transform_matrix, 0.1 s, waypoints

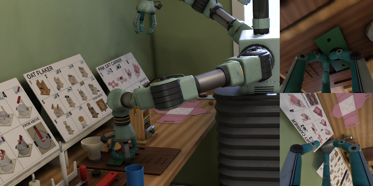R 573 -299 421, 23 -4 -97, -42 90 -13, 42, tips 0 -29 147, 25 15 147, -25 15 147. L 522 297 7, 0 0 -100, 100 -6 0, 5, tips 0 16 132, 5 -5 132, -7 -5 131. Base. Camera 17 1798 670, 27 -93 -25, -96 -25 -9
right matrix: -0.879 -0.417 0.232 0.573 -0.436 0.899 -0.035 -0.299 -0.194 -0.132 -0.972 0.421; gripper: 0.042; thumb: 0.000 -0.029 0.147; index: 0.025 0.015 0.147; middle: -0.025 0.015 0.147
left matrix: 0.064 0.998 0.004 0.522 0.998 -0.064 -0.004 0.297 -0.004 0.004 -1.000 0.007; gripper: 0.005; thumb: 0.000 0.016 0.132; index: 0.005 -0.005 0.132; middle: -0.007 -0.005 0.131
base: 0.000 0.000 0.000

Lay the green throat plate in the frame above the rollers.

right matrix: -0.878 -0.419 0.233 0.573 -0.438 0.898 -0.036 -0.299 -0.194 -0.134 -0.972 0.421
left matrix: 0.063 0.998 -0.005 0.521 0.998 -0.063 -0.003 0.277 -0.003 -0.005 -1.000 0.061; gripper: 0.000; thumb: 0.000 0.006 0.127; index: -0.005 0.003 0.123; middle: 0.002 0.001 0.123
